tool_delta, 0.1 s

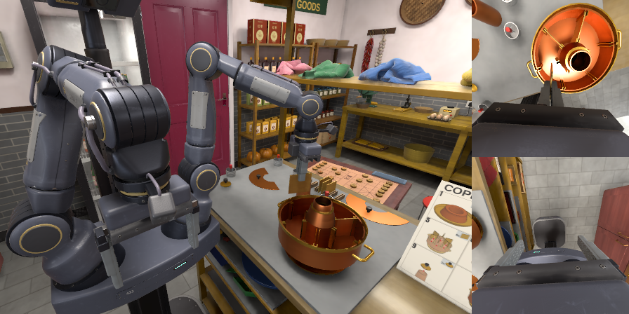R -123 286 269, 0 100 0, -79 0 -61, 110. L 201 343 638, 0 100 1, 19 1 -98, 2. Base. Camera 1458, 0 40 92, 100 1 0

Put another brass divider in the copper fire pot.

R500500500500500500500 L472541512499500508498 B500500500
